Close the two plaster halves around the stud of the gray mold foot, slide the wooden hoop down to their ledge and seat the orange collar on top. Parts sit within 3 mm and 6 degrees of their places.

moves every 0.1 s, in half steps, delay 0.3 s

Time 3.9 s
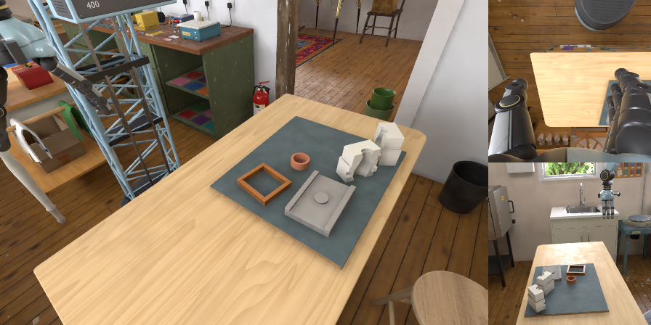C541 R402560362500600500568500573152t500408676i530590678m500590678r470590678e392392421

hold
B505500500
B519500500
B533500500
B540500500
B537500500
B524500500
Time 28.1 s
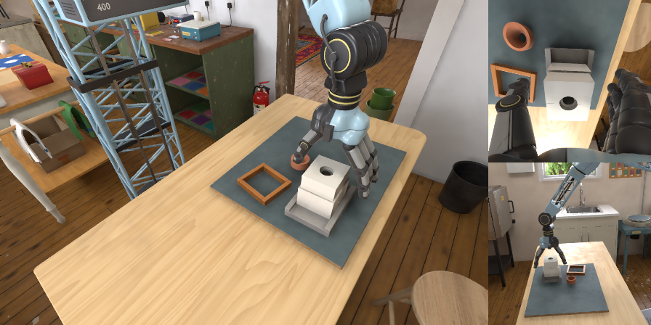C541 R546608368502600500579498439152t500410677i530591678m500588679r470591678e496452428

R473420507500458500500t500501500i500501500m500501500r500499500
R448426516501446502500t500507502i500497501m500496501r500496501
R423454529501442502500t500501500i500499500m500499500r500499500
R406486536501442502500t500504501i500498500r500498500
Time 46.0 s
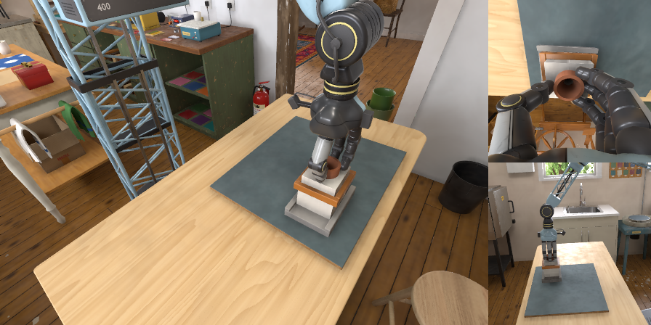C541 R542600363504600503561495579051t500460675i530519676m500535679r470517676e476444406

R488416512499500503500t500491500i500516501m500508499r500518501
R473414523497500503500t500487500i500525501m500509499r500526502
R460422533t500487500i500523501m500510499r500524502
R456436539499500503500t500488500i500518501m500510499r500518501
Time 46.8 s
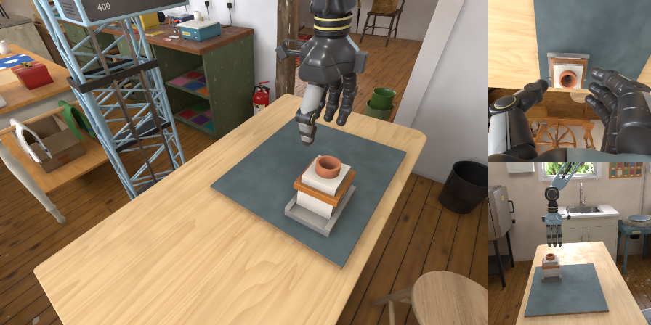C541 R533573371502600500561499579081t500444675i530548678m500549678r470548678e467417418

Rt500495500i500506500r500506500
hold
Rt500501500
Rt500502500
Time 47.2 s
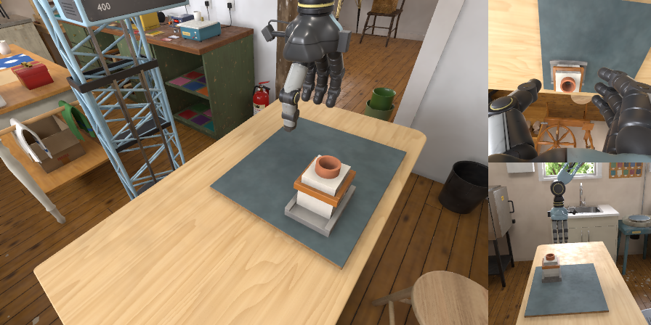C541 R529568375501600500561500579106t500432676i530562678m500561678r470561678e465413420

Rt500502500
Rt500502500
Rt500502500
hold
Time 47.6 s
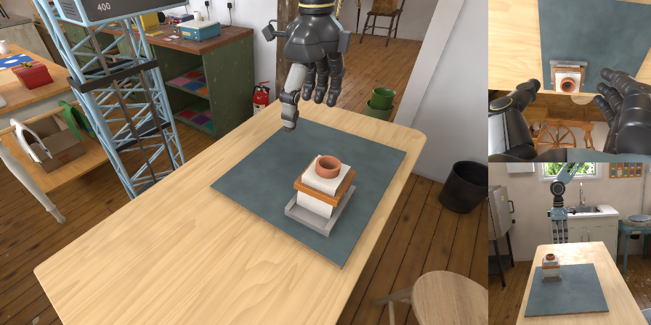C541 R529569374500600500561500579106t500432676i530563678m500562678r470562678e465413420

hold
hold
hold
hold
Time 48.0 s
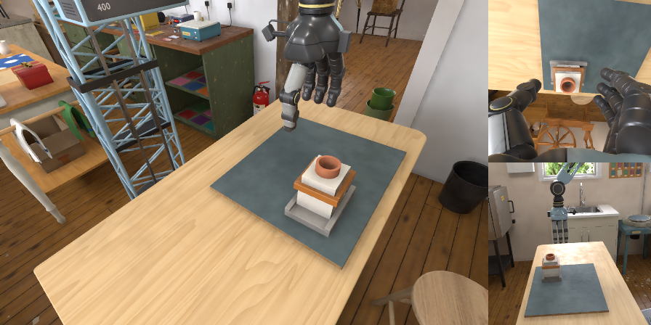C541 R529569374500600500561500579105t500434676i530563678m500562678r470562678e465413420

hold
hold
hold
hold
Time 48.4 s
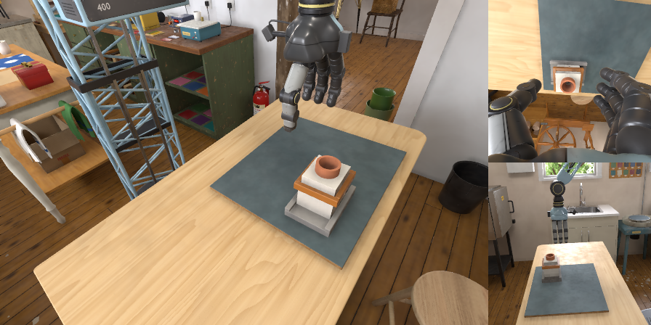C541 R529569374500600500561500579105t500434676i530563678m500562678r470562678e465413420

done
